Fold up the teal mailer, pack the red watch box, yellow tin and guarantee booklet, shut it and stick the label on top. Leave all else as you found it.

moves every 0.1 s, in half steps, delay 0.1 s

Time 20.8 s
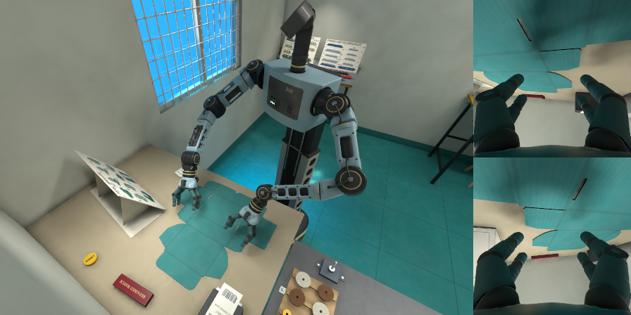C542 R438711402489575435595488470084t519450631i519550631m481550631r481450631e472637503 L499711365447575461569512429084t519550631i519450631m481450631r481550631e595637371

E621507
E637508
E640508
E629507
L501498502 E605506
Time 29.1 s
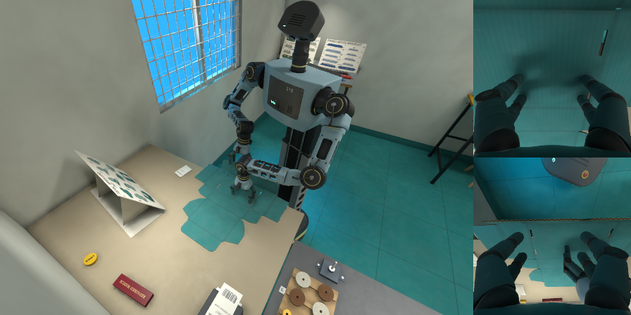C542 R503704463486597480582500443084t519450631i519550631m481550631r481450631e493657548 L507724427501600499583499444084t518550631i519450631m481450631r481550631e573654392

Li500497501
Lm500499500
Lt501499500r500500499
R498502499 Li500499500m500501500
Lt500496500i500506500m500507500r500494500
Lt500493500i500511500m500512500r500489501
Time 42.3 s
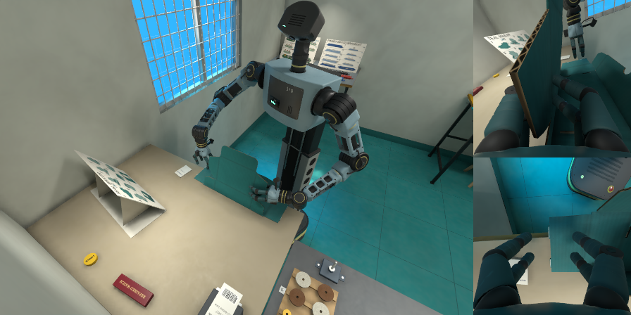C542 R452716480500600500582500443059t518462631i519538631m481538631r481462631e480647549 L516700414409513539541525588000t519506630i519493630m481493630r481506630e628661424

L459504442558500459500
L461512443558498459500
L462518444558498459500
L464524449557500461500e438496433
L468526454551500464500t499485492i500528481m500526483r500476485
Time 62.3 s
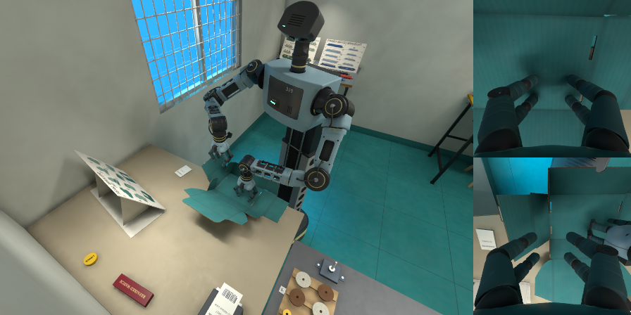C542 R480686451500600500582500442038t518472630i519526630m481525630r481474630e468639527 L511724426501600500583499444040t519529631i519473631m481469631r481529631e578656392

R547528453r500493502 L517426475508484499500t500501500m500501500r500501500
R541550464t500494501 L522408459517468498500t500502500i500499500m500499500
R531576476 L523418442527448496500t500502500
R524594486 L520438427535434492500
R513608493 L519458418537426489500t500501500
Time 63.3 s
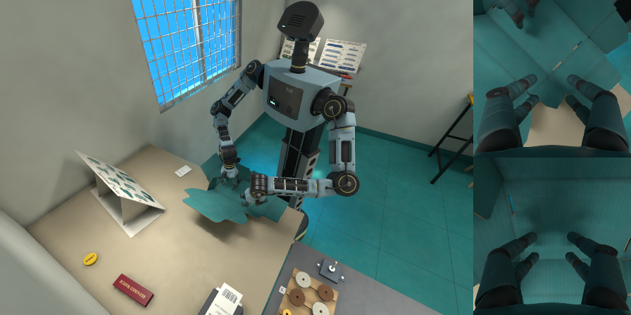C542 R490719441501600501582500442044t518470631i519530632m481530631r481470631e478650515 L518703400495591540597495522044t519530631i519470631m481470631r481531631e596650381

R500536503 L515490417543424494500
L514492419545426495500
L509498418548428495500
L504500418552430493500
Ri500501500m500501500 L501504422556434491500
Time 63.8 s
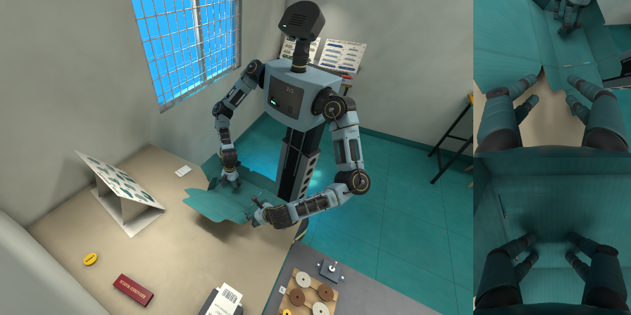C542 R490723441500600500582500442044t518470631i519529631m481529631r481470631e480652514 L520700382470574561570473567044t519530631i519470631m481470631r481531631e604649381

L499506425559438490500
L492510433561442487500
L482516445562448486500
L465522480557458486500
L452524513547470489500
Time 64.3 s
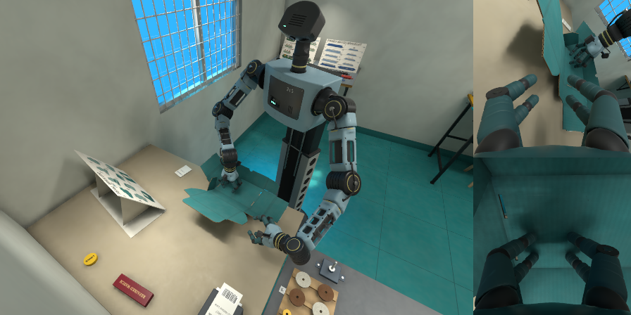C542 R490723440500600500582500442044t518470631i519530631m481529631r481470631e480652514 L518702367446546570533435568044t519530631i519470631m481470631r481531631e597651382

Rm500502501 L460518524526484493500
L479508517511492496500
Rt501501501i500501501
hold
hold
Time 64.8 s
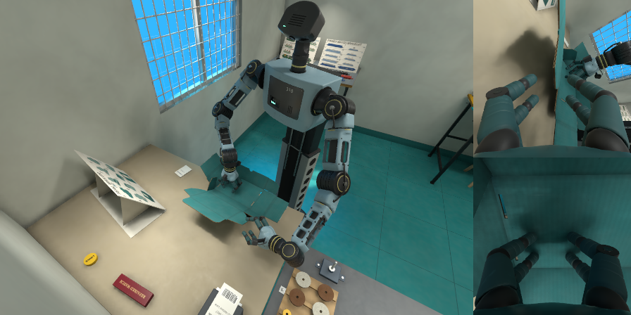C542 R490723441500600500582500443044t519470631i519530631m481530631r481470631e480652514 L512704370440537571523423559044t519530631i519470631m481470631r481531631e589652384

Ri500501501
hold
L498500503
Rm500502501
L499498504
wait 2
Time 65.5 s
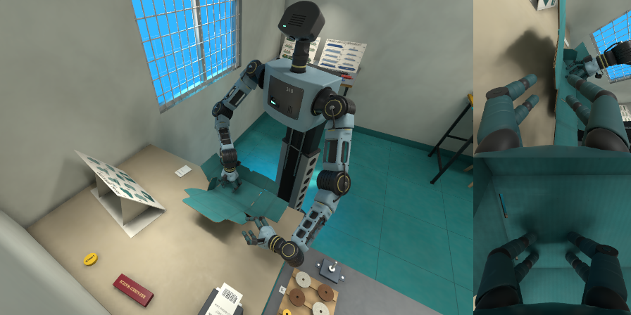C542 R490723440500600500582500443044t519470631i519530631m481530631r481470631e480652514 L512705370440537571523423560044t519530631i519470631m481470631r481531631e589653384

hold
Rm500503501 L491502518499500502500i500502500m500501500r500499500
L483504535t500497500i500503500m500503500r500497500
L474508546499500502500t500496499i500507498m500507499r500493499
Rt500501500i500502500 L468510546t500496500i500504500m500504500r500496500
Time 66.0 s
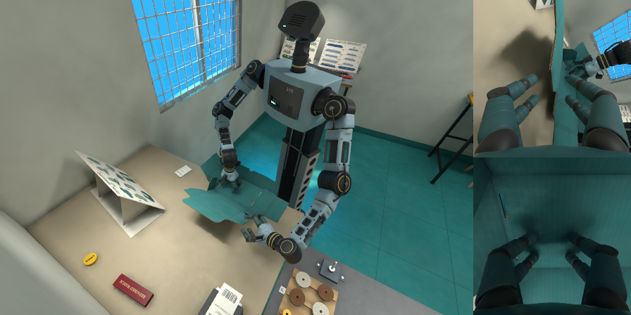C542 R490723440500600500582500443044t519470631i519530631m481530631r481470631e480652514 L510705373440537570523424560041t519528631i519472631m481472631r481529631e591654386

Rt499500500 L467514548t500496500i500507499m500506499r500494499
L467514545t500490498i500515496m500515496r500485496
Rr500500501 L468514546t500499500i500503500m500502500r500497500
L468514546t500493498i500511497m500511497r500489497
L468514546t500500501i500497502m500497502r500503502e493508515
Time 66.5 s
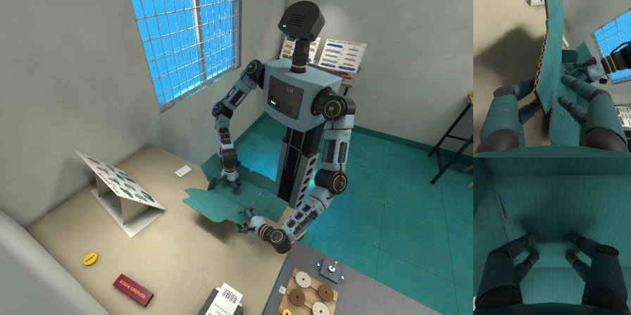C542 R490723441500600500582500443044t518470631i519530631m481530631r481470631e480652514 L503708384440537570524424560022t519521630i519483629m481482629r481518629e590657390

Rt500500501 L469512542t500497500i500504500m500504500r500496500
Rr500499501 L478508528t500499501i500500502m500500502r500501502
Ri500501501 Lt500498501i500502501r500498501
Lt500497501i500502501m500502501r500498501
Rt500499500 Lt500497501i500503501m500503501r500497501
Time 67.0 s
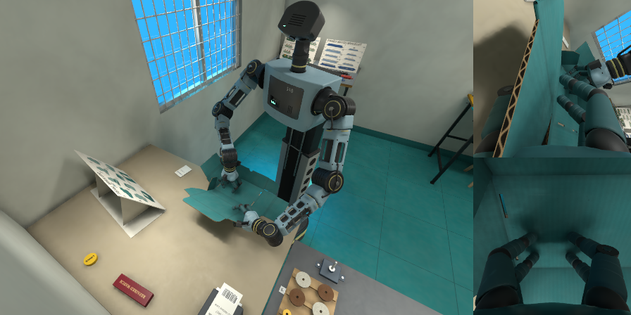C542 R490723441500600500582500443044t518470631i519530631m481530631r481470631e480652514 L498710390440537570524424560016t519518631i519486631m481485630r481516630e588659393

Rm500503500r500499500 Lt500496500i500504500m500504500r500497500
Lt500495500i500504500m500504500r500496500
Lt500495500i500505500m500505500r500496500
Rt501500500 Lt500495500i500504500m500504500r500496500
Lt500495500i500505500m500504500r500496500
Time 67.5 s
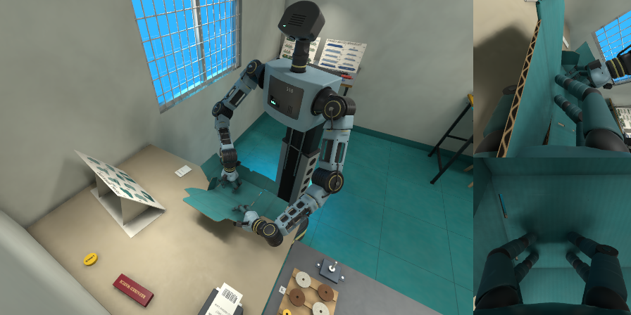C542 R490723440500600500582500443044t518470631i519530631m481531631r481470631e480652514 L498710390439537570524424560004t519511631i519491631m481491631r481511631e588659393

Lt500495500i500504500m500505500r500496500
Lt500498499i500503499m500503499r500498499
Lt500489494i500517491m500516491r500484492
Lt500481488i500529480m500528481r500472482
L500498503496500502500t500476485i500534474m500533475r500467476
Rm500501501 L508486512485500509500t500478486r500468477
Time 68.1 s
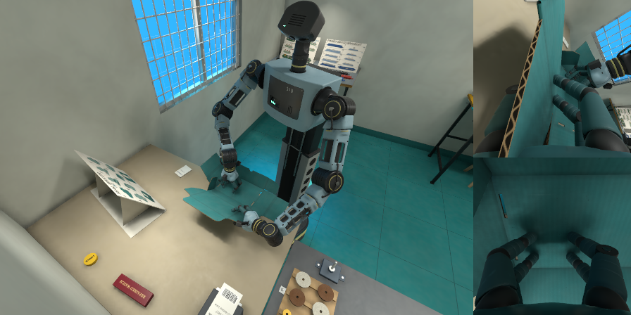C542 R490723440500600500582500443044t519470631i519530631m481531631r481470631e480652514 L498710390440537570524424560000t519507630i519494631m481494630r481507630e588659393

Rt500500501r500499501 L515472522472498519500r500469478
Ri500501500 L524462534464500525500m500532476
L527462540460500527500
L530466542460500527500
Rm500500501 L531470545460500527500
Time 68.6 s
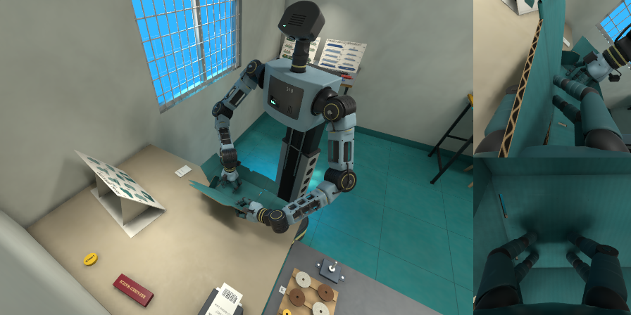C542 R490723440500600500582500443044t519470631i519530631m481531631r481470631e480652514 L502704396433543561534444576000t519507630i519494630m481494630r481506630e602660396

L534476547460500527500
L535482549460502524500
Rt499499500 L536492551458502520500
Rm500499500 L534500547456502516500
Ri500499500 L525504536470502509500
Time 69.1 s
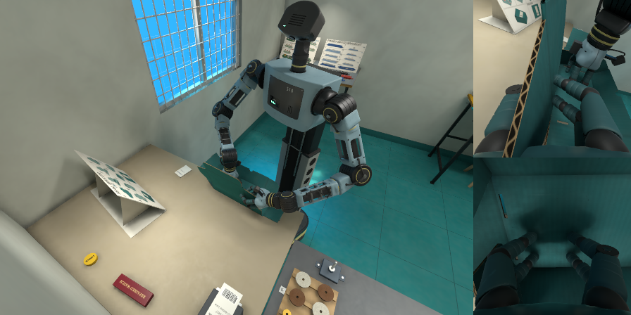C542 R490723440500600500582500443044t519470631i519530631m481531631r481470631e480652514 L509699406424546547542479588000t519507630i519495630m481493630r481506630e620659402

hold
hold
Lt500478488i500532477m500534475r500470479
Rm500499500
R498510503t500500501
R496488505
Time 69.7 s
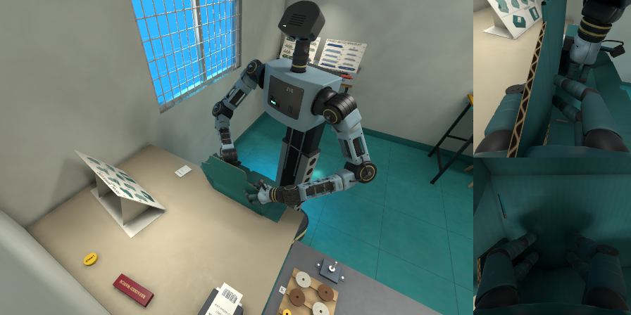C542 R490723440500600500582500443044t518469631i519530631m481531631r481470631e480652514 L511698409423547543543490590000t519507630i519495630m481493631r481506630e625658405

R498458506t500498500i500502500m500501500r500498500 L503508502
R498418512495508496500
R501390524492516494500t500497500i500504500m500504500r500497500
R500380548487532490500t500498500
R497384574482544488500t500497500i500504500m500504500r500496500
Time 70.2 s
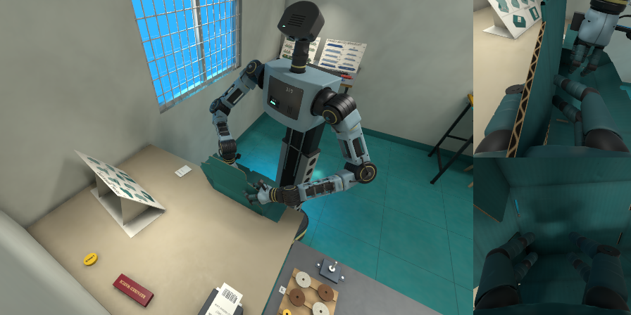C542 R490709443502600497578496438049t518467631i519532631m481532631r481467631e477649519 L511698408423547543543489589000t519507630i519495630m481493631r481506630e625657405

R495410603477558487500
R494440626473564489500t500496500i500504500m500504500r500496500e500448676
R496484637474566494500e519428689
R495518642474562500500t500496500i500504500m500504500r500496500
R491548636475558506500 L503508502
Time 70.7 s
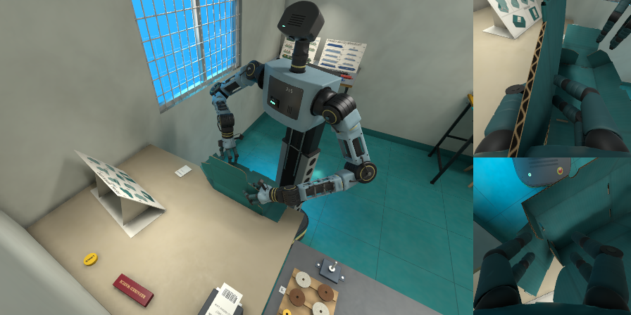C542 R489695466502597476543477413058t518462631i519537631m481537631r481463631e475641551 L511698409423547543543489589000t519507630i519495630m481493631r481506630e626657405

R488566628474556510500t500496500i500504500m500504500r500496500
R478582615470558512500 Lt500479489m500534474
R467590602467560512500t500497500i500504500m500504500r500496500
R452590579461564507500
R439584554456568504500t500497500i500504500m500504500r500497500
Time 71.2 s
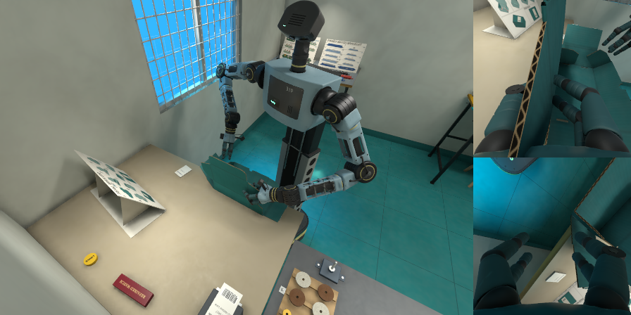C542 R483711492479589459503458409068t518458631i519542631m481542631r481458631e483620576 L511698409423547543543489590000t519507630i519495630m481493631r481506630e625657405

R431570519450570499500
R429548490448568495500t500497500i500503500m500503500r500497500
R453510465452558493500
R482480452462544493500e525540497
R498472460475528496500
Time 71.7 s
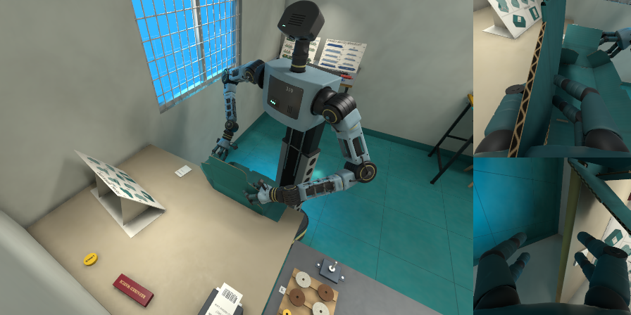C542 R470722493458572445463431438075t518454631i519545631m481545631r481455631e491628578 L511698409423547543543489590000t519507630i519495630m481493631r481506630e625657405

hold
hold
hold
hold
R520480488
R541462474 Lm500535473
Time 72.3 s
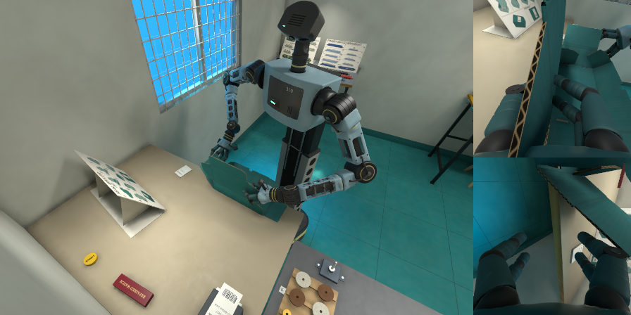C542 R469719489454568443457427447075t518454631i519546631m481546631r481454631e493631578 L511698409423547543543489590000t519507630i519495630m481493631r481506630e625657405

R561456465500504500500
R570464461501510498500
R572474458502514497500
R568482457504514498500
R552484454505506497500
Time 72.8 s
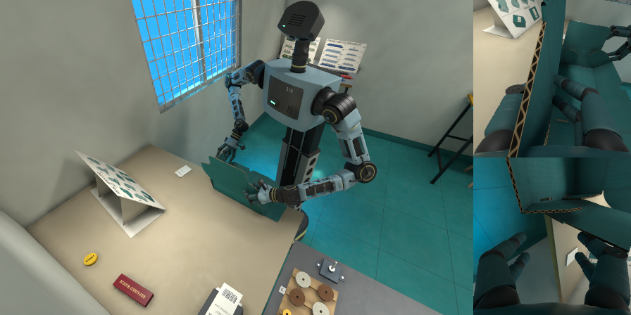C542 R482711482452569446454428449075t518454631i519546631m481546631r481454631e496636577 L511698409423547543543489590000t519507630i519495630m481493631r481506630e625657405

R537484453505498497500i500501500
R519482451504488495500
R506480451504480495500
R495480448504464495500
R491484450505448497500
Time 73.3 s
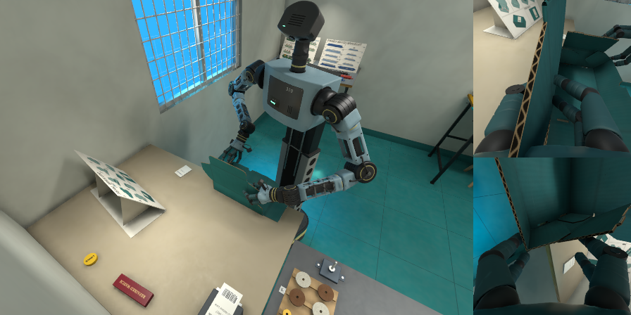C542 R489708472455572448453431445076t518453631i519545631m481546631r481454631e500645572 L511698408423547543543489590000t519507630i519495630m481493631r481506630e625657405

R492494458507438498500t501502500
R499504469508434496500
R504514475514436496500t500503500i500495500m500496500r500503500
R506520477521442493500t500506500i500489500m500490500r500509500
R501522480533454493500 Lt499480490m500535472
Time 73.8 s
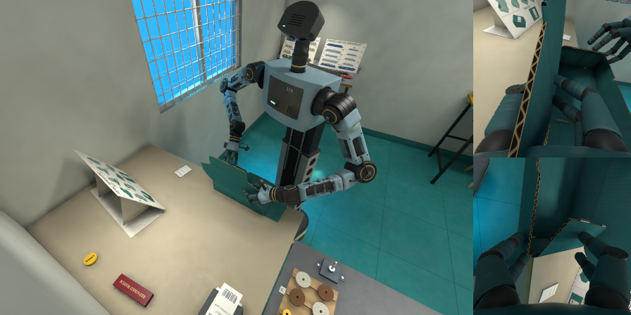C542 R489707463482577439480436426077t519452631i519546631m481545631r481455631e487639568 L511698409423547543543489590000t519507630i519495630m481493631r481506630e625657405

R494522485539464496500t500505500i500492500m500494500
R491514498534458499500t500502500i500497500m500499500r500501500
R490508510524448501500i500499500m500502500r500499500
R487504520516438502500t500500501i500501500m500503500r500497500
R485502522513436503500t500504500i500497500m500498500r500501499
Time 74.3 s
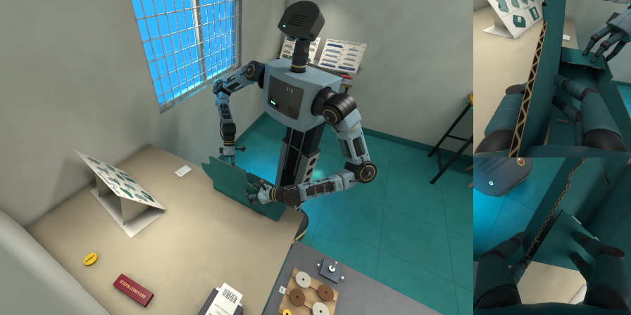C542 R489711462503590456507456411066t519456631i519539631m481538631r481461631e478639558 L511698409423547543543489590000t518507630i519495630m481494630r481506630e625657405

R484500513515436504500t500499500i500505500m500504500r500496500
R483500505518436507500t500497500i500508500m500506500r500494500e470490458
R482498493521438509500i500509500m500506500
R482498483523440513500t499500500i500504500m500503500r500499500
R484500472520446516500t500501500i500499500
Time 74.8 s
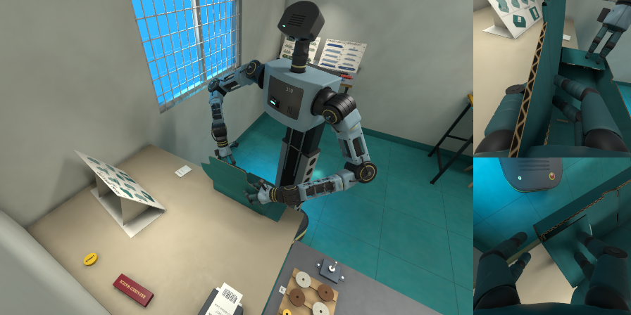C542 R486711464517594472551467421075t519455631i519546631m481545631r481456631e472635552 L511698409423547543543489590000t518507630i519495630m481493630r481506630e625657405

R485502465519454518500t500504500i500495500m500496500r500504500
R487506462516462518500i500495500
R487508462516468518500t500505500i500495500m500494500r500504500
R488512470513478518500t500504500i500495500m500494501r500504500
R490516477513490518500i500495501r500504500
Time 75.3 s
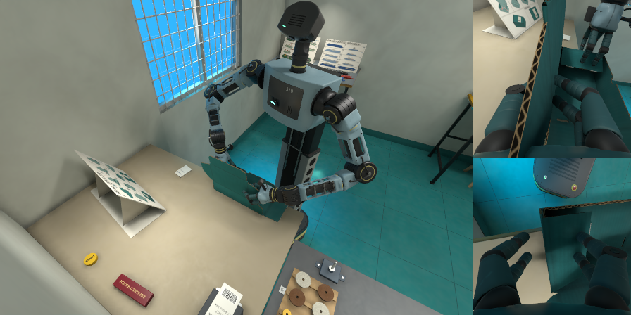C542 R483711457512599491579485441068t519459631i519543631m481543631r481459631e468638536 L511698409423547543543489590000t518507630i519495630m481493630r481506630e625658405

R491520485512498517500t500511499i500481499m500481499r500517498
R493518489510500516500t500512499i500481498m500481498r500518498
R492516497t500507499i500488498m500488498r500510498
R494512501t500506499i500492498m500490498r500506499
R496508505t500498501i500502501m500501501r500495501
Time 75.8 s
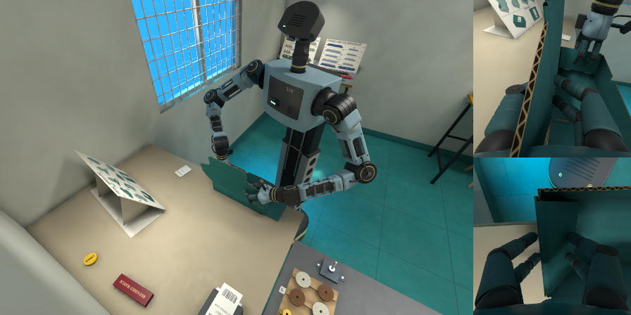C542 R481715454501600500583499444040t519472630i519528630m481529630r481475630e469640527 L511698408423547543543489590000t518507630i519495630m481494630r481506630e625658405

R496508505t500499501i500501501m500501501r500498501 Lt500480490m500535471r500469478
R496508505t500502500i500496500m500496500r500503500
R498510503t500505499i500492499m500492499r500508499
R498510503
R498508503t500504500i500492499m500492499r500507499
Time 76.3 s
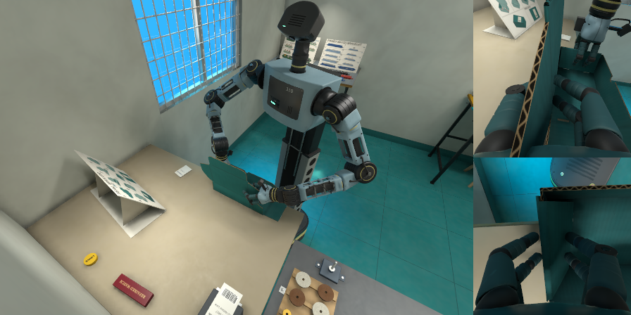C542 R480717454500600500583500444036t519474630i519526630m481526630r481477630e469641527 L511698409423547543543489590000t519507630i519495630m481494630r481506630e625658405

R498508503t500504500i500493499m500493499r500505499
R499506504t500504500i500494499m500493499r500505500
R499504504t500504499i500494499m500493499r500505499
Rt500505499i500493498m500492498r500506499
Rt500505499i500491498m500491498r500507498
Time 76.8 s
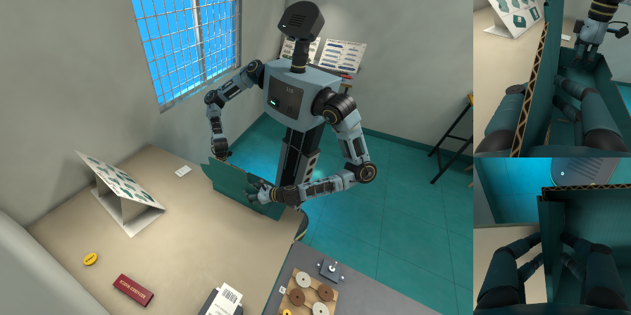C542 R479718454500600500583500444023t519480630i519519630m481520630r481484629e469641527 L511698408423547543543489590000t519507630i519495630m481494630r481506630e625658405

Rt500504499i500490497m500490497r500508497
Rt500504499i500490497m500489497r500510497
Rt500505498i500489496m500488496r500511496
Ri500488496m500487496r500512496
Rt500506498i500487495m500486495r500513495
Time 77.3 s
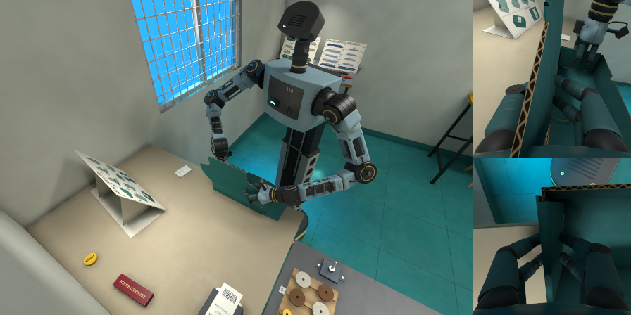C542 R479718454500600500583500444018t519484629i519517629m481518630r481485629e469641527 L511698408423547543543489590000t519507630i519495630m481494630r481506630e625658405

Rt500506498i500485495m500485494r500514494
Rt500507498i500484494m500484494r500516494
Rt500508497i500484493m500483493r500517493
Rt500509497i500483493m500482493r500518492
Ri500482492m500482492r500519491
